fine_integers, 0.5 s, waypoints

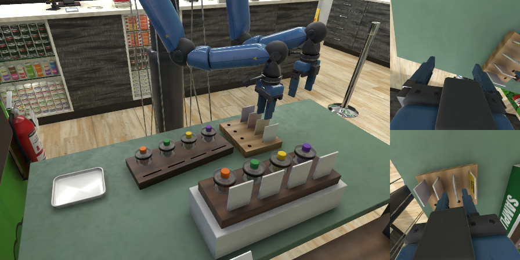R 468 83 981, 0 0 -100, 98 -18 0, 34. L 455 296 1012, 0 0 -100, 0 -100 0, 94. Base. Camera 1001 -597 1466, -68 47 -56, 56 83 1
46786,8303,98052,24149,20089,-7,3449,45539,29609,101176,-31411,9,1,9400,0,0,0

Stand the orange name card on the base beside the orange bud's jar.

47031,8255,94784,24165,20075,11,2249,45538,29608,101176,-31413,9,-1,9400,1,-8,-2
